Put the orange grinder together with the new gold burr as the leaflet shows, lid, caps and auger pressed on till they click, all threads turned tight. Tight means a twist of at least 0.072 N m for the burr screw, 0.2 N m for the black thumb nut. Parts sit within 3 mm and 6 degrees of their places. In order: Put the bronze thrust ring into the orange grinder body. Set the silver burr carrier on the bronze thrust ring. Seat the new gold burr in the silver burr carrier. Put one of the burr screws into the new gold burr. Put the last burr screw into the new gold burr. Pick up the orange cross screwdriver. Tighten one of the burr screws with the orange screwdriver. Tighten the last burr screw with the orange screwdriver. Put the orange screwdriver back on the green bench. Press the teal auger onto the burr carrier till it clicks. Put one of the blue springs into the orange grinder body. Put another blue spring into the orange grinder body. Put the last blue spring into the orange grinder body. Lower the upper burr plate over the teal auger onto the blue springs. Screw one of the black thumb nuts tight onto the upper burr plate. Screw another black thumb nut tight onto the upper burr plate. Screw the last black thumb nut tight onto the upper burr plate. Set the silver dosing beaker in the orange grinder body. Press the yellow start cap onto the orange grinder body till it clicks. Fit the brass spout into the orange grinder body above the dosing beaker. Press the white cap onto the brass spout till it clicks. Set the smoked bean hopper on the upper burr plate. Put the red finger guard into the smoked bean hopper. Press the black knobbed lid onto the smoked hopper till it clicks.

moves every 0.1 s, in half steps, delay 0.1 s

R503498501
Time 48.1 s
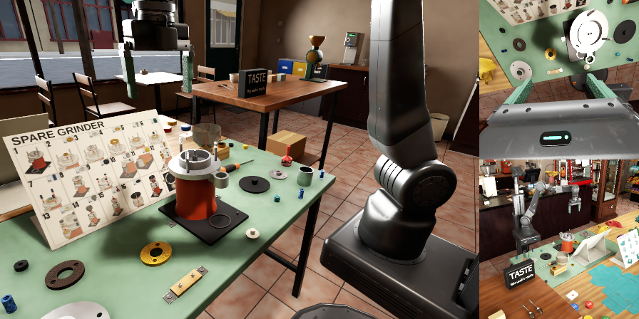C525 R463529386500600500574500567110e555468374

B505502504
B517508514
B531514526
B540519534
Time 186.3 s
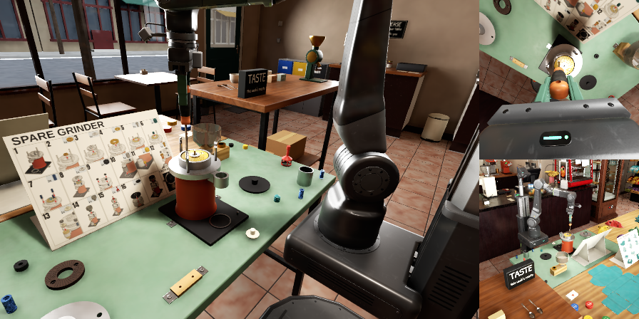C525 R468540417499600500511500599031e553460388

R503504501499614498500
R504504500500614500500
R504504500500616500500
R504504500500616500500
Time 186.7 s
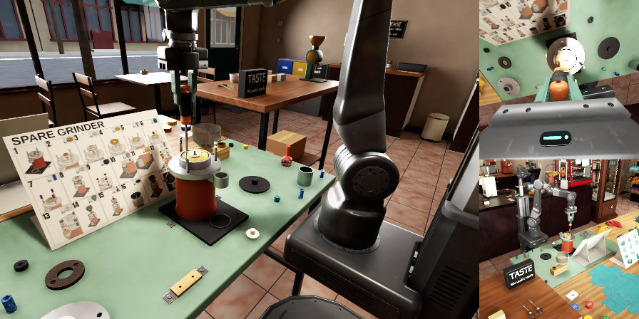C525 R468540417500600500583500557031e553460388

R504504500499614498500
R504504499500614500500
R504504499500616500500
R504504499500616500500
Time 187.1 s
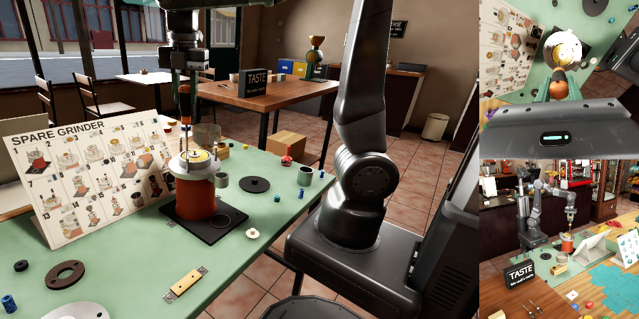C525 R469540417500600501597500474031e554460388

R502504499498614501500
R502504499498614501500
R502504499500616500500
R501504497500608500500
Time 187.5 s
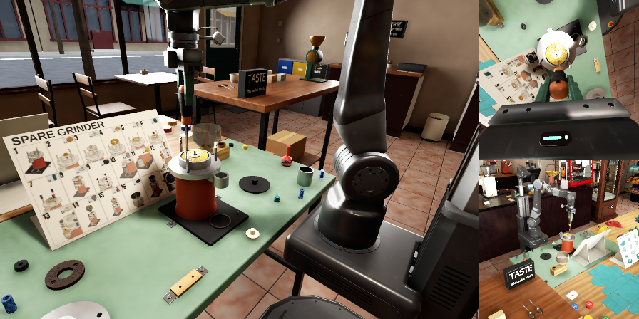C525 R469540417500600500543500410031e554460388

R500504500500566500500
R500504500500524500500
hold
hold
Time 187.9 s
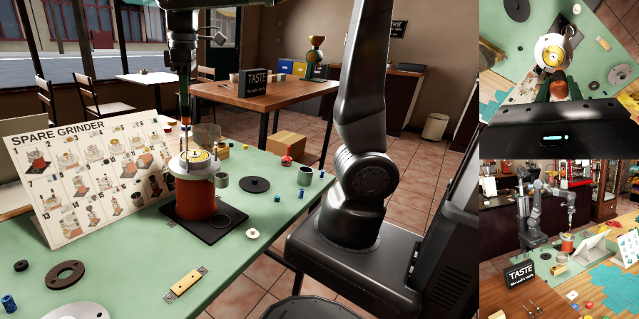C525 R469540417500600500504500400031e554460388

R503496501500494500500
R503490501500482500500
R503488501500446500500
R503492501500408500500
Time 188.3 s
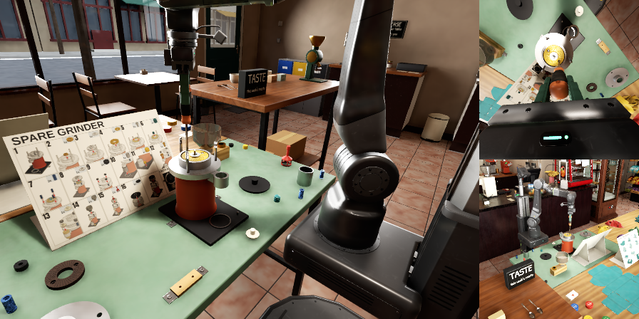C525 R469539417500600500516500401031e554460388

R501496502498392501500
R501498502498390501500
R501500502500390500500
R501500502500388500500
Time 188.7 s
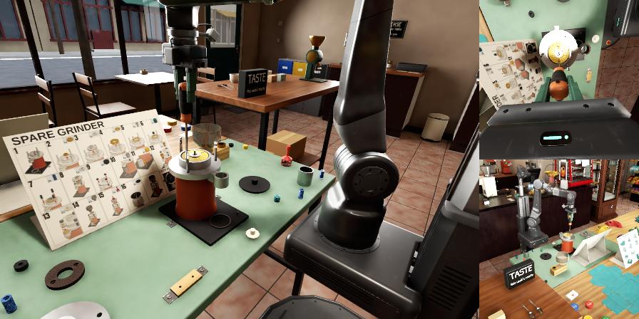C525 R469539417500600500588500453031e554460388

R501498502500388500500
R501498502500390500500
R502498499500388500500
R500500500500388500500
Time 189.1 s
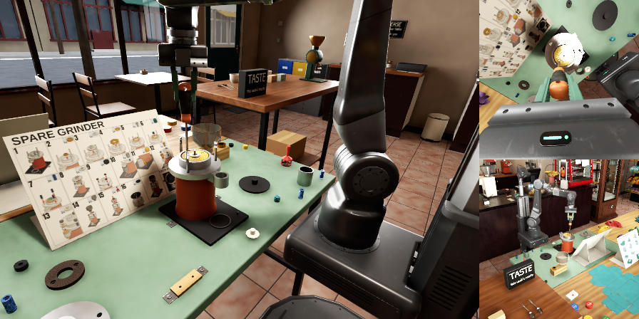C525 R468539418500600500597500525031e554460388

R500498500500388500500
R500498500500388500500
R502498499500388500500
R502500499500390500500
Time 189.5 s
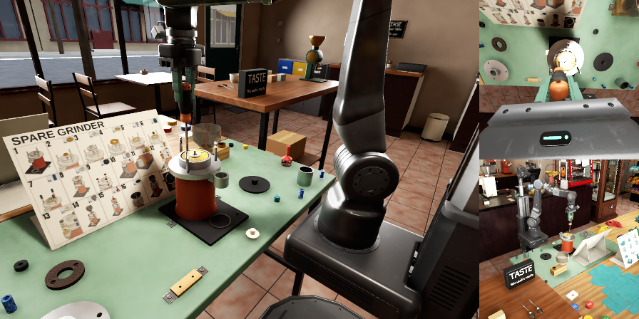C525 R468539418500600500544500590031e553460388

R500498500500390500500
R499498498500388500500
R501498497501388502500
R504498499501388502500
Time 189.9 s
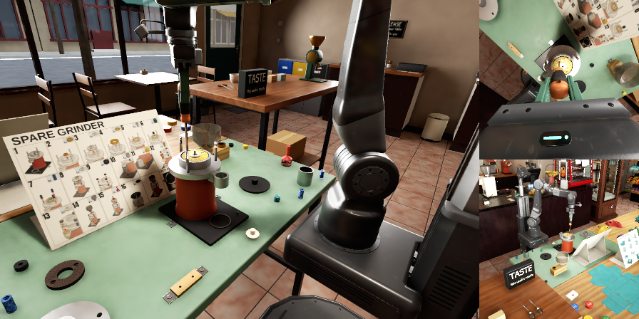C525 R468539417500600500462500592031e553460388

R504498499500388500500
R501500497500388500500
R501500497500388500500
R504500499500396500500
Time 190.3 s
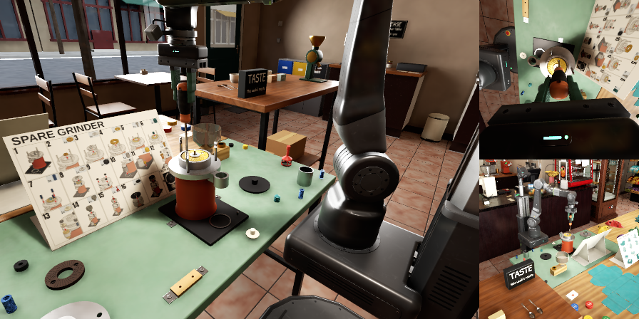C525 R468539417500600500405500532031e554460388

R504504500500436500500
R503508501
R502508499
R502508499500508500500
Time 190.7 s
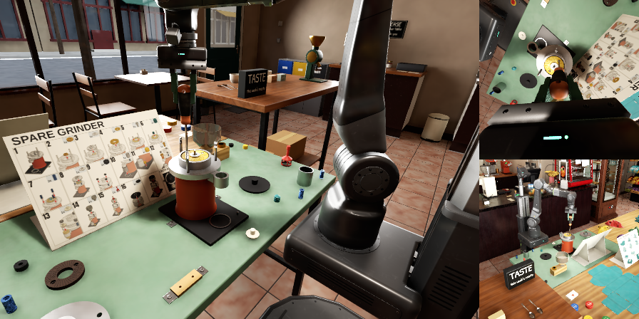C525 R468540417500600500400500493031e554460388

R501506502500546500500
R501504502500590500500
R501504502500610500500
R501504502500614500500
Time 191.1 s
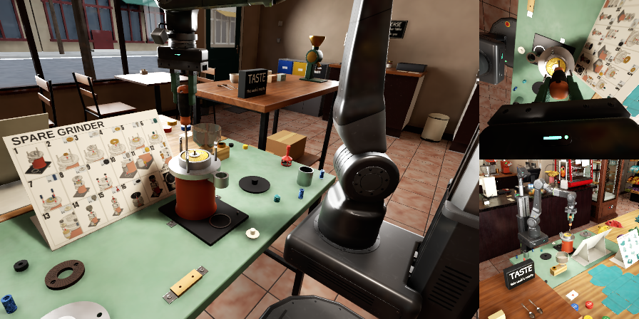C525 R468540417499600500407500537031e553460388

R501504502500616500500
R501506502499616498500
R501506504499614498500
R503506503500614500500
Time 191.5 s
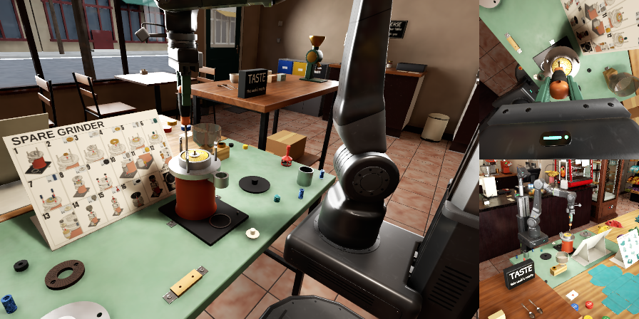C525 R468540417500600500468500595031e553460388

R505506502500616500500
R503506501500616500500
R503506501499614498500
R503506501499614498500
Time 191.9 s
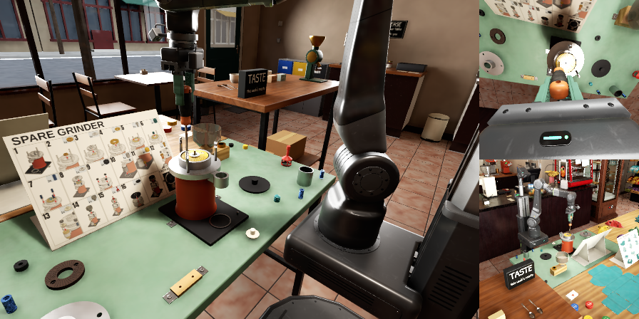C525 R468540417499600500551500586031e553460388

R504506500499616498500
R504506500499616498500
R504506500499616498500
R504506499499616498500
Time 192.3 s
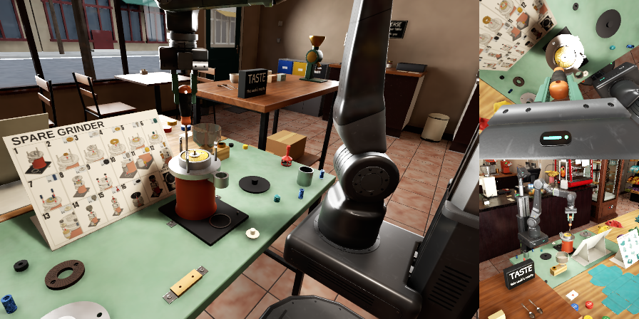C525 R468540418500600500598500518031e553460388

R506506498500618500500
R506506498500618500500
R504506499497618499500
R502506499497618499500
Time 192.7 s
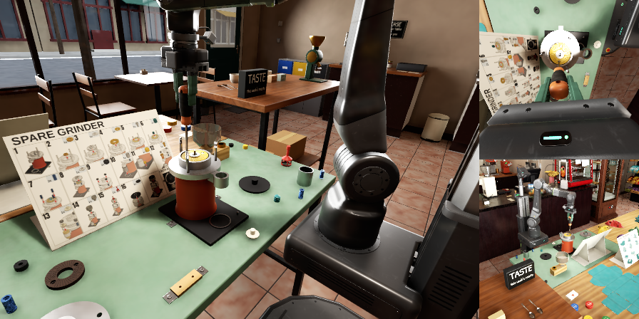C525 R469540417499600501578501437031e554460388

R501506497497620499500
R501506497497614499500
R502506499497574499500
R502506499
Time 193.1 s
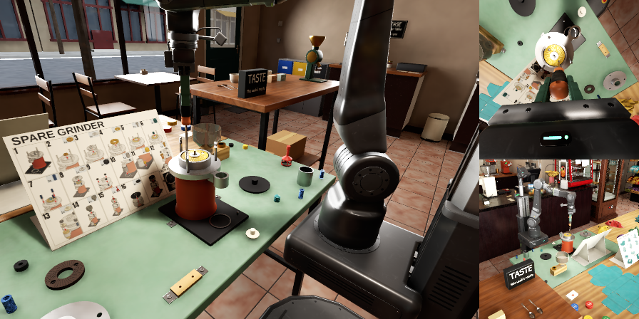C525 R469540417500600500511500401031e554460388

hold
hold
R502506499500496500500
R504506499500486500500
R504506499500490500500
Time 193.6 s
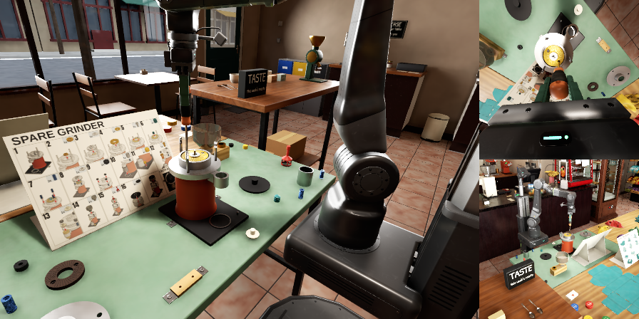C525 R469540417500600500509500400031e554460388

hold
hold
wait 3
R502506499499496498500
R502506499499492498500
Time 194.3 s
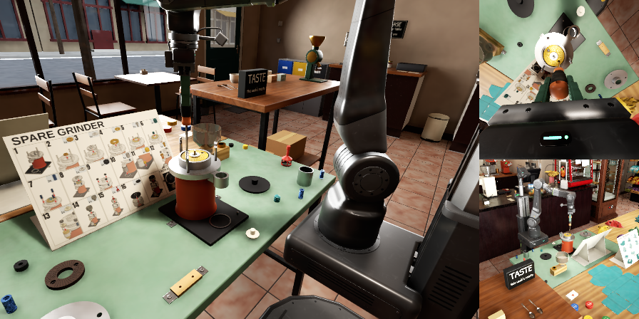C525 R469540417499600500514500401031e554460387

R504506499499492498500
R506506498497492499500
hold
R504504499499498498500
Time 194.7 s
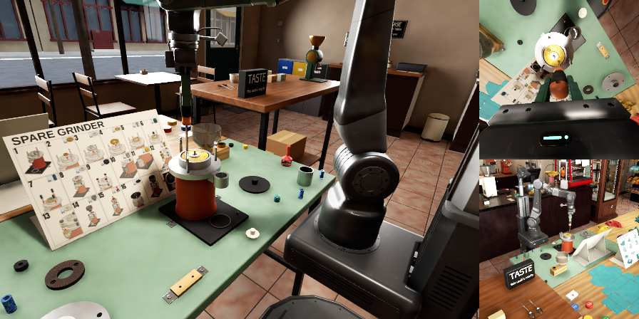C525 R469540417499600500520501402031e555460387

hold
hold
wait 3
R504504499499496498500
R505504496499492498500
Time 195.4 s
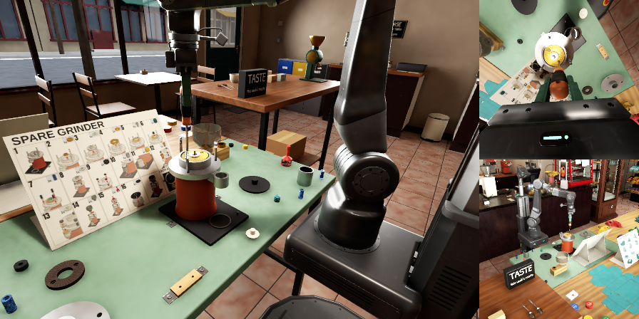C525 R469540417499600501521501402031e555460387

hold
hold
R504504499497500497500
hold
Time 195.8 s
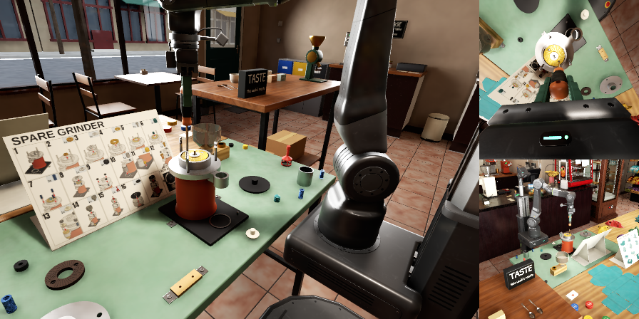C525 R470540416499600501525501403031e555460387

hold
hold
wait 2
R504498499
R502490499
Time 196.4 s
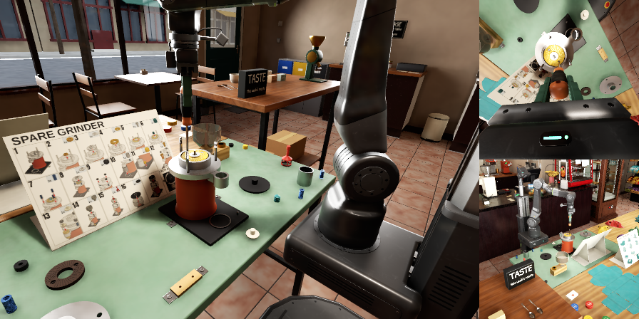C525 R470540416499600501525501403031e555460387

R501478502
R501470502
R503478501
hold
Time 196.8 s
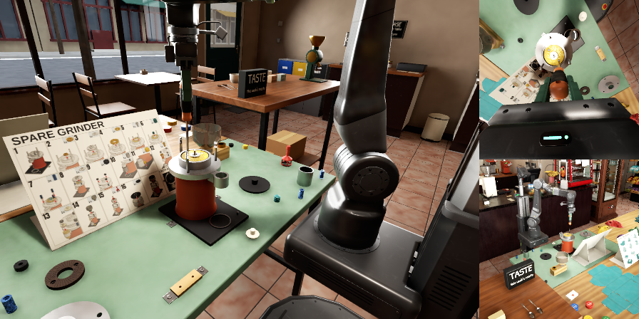C525 R469537416500600500525500403031e555460387

hold
R500498500
hold
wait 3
R507478506500496500500
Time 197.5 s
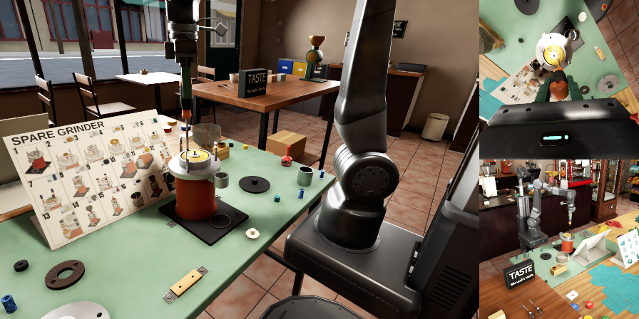C525 R469536416500600500525500403031e555460387

R514462520502492499500
R530472553502492495500
R546496583503490490500
R554520599503486490500
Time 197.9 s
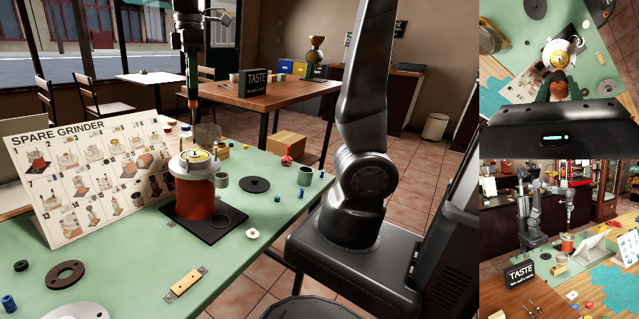C525 R474531425503600501530500405031e557459388

R557536600505484490500
R556546599506484487500
R554550597508484486500
R553556596508482486500
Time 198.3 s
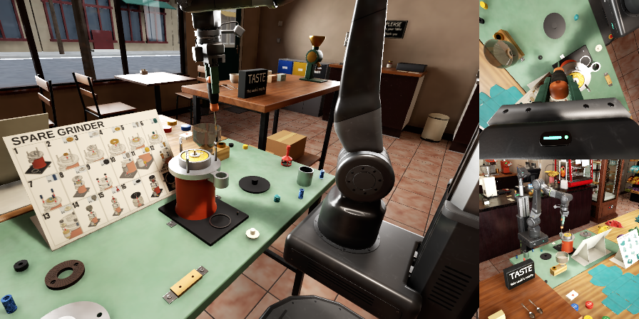C525 R486539446511599504541499409031e555460393

R553558596508482486500
R552560594508482488500
R551562592508482488500
R551564590510482488500
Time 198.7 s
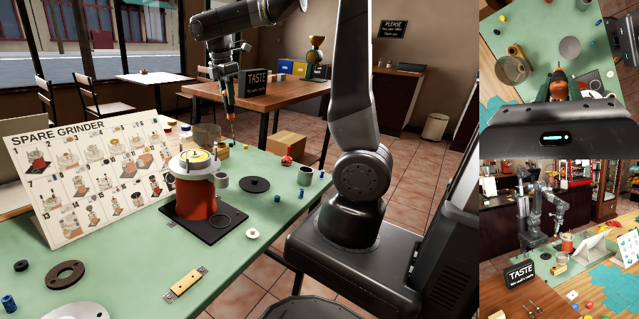C525 R497552467519598511553500415031e550462401

R549568591510482488500
R548570589509482490500
R547572585509482490500
R545574581509484490500
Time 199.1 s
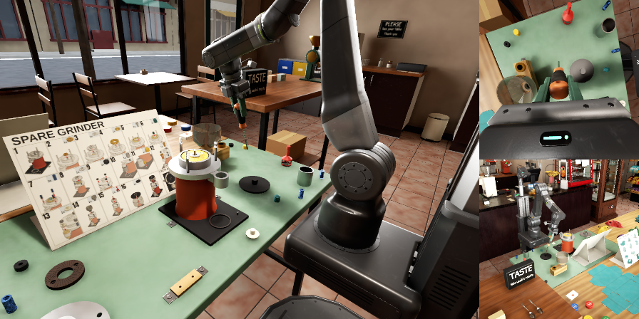C525 R508567487525595520564500423031e544466411

R541576576508486493500
R533574560507488495500
R522566541507492495500
R511552519
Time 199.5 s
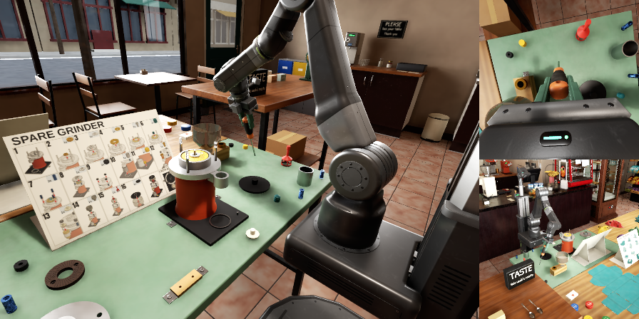C525 R516583503528592527571499429031e538473424

R503538503502498499500
R501520497
hold
hold
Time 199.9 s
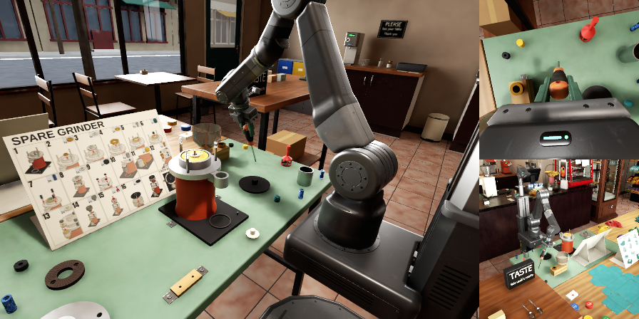C525 R516591504528592529572500430031e535476428

hold
hold
hold
R499498496
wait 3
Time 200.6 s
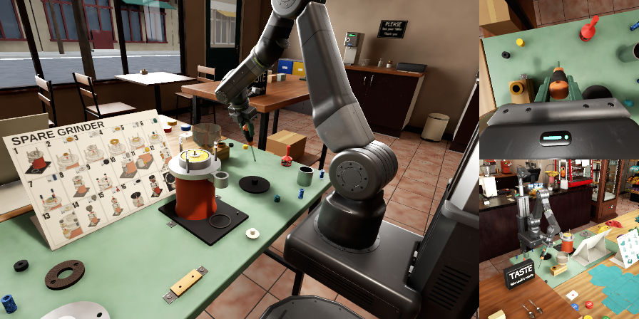C525 R516591504528592529572500430031e535476428

R491506488498500501508
R478518476495500504500
R467530463491500510500
R460542457485500516508
R458550456483500517500
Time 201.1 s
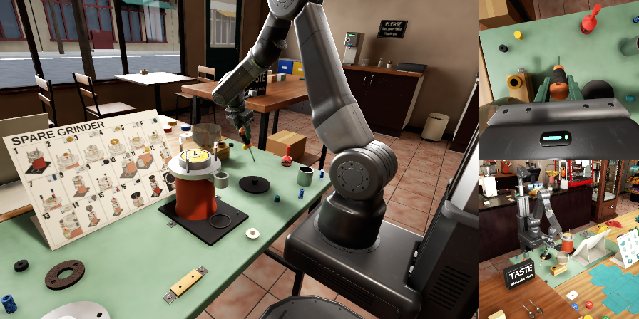C525 R512594499526593526572500430031e533477428

R457560454480500520500
R460566457478500521500
R467568463478500521500
R474568471480500520500
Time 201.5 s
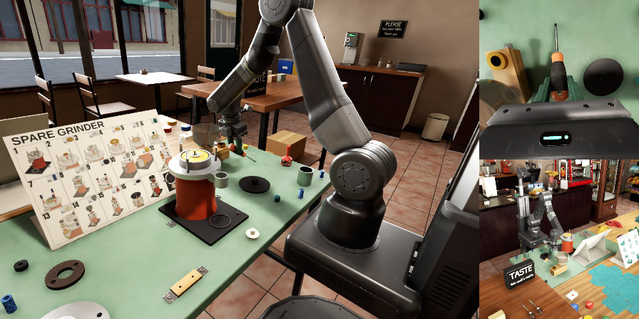C525 R502607490513598513572500430032e528481430

R481566477483500517500
R486552486489500511500
R492540490494500507500
R497532493496500506500
